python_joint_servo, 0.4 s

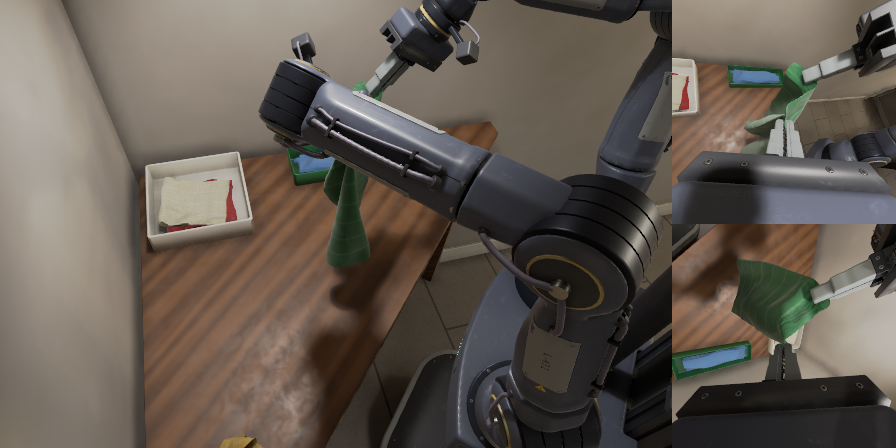R joints -16 6 9 87 -9 60 -123, 478 -92 422, 46 39 -80, 42 71 57, 2. L joints -49 24 -44 77 41 80 -52, 469 10 410, 5 -71 -70, -83 -42 36, 2. Torso joints 461. Base. Camera 225 520 889, 28 -55 -78, -87 -50 4
right.servo_j([-0.282, 0.101, 0.159, 1.521, -0.150, 1.055, -2.154])
right.gripper.move(0.002)
left.servo_j([-0.863, 0.413, -0.765, 1.345, 0.718, 1.403, -0.914])
left.gripper.move(0.002)
torso.move(0.461)
base.move(0.000, 0.000, 0.000)

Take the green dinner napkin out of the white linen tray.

right.servo_j([-0.326, 0.060, 0.185, 1.575, -0.342, 1.003, -2.233])
right.gripper.move(0.004)
left.servo_j([-0.875, 0.400, -0.763, 1.398, 0.759, 1.348, -0.855])
left.gripper.move(0.004)
